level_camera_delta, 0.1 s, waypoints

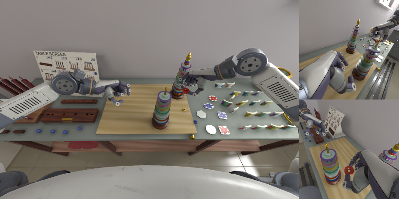R 162 337 306, -38 88 -28, -58 1 82, 15, tips 17 26 107, 18 66 108, 6 45 63, -10 42 56, -22 42 51. L -105 358 281, 66 67 -34, -47 1 -88, 20, tips 16 -22 106, 17 -71 108, 7 -43 74, -10 -40 66, -21 -39 59. Base. Head 0 52. Camera 598, 0 79 62, 100 0 0

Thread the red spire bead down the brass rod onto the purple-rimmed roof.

R452439493500485500485t500507497i501492496m500499501r500499501l501499501 L500500500500500500499t500501500i500499500m500500499r500499499l500500500 B500500500 E500500
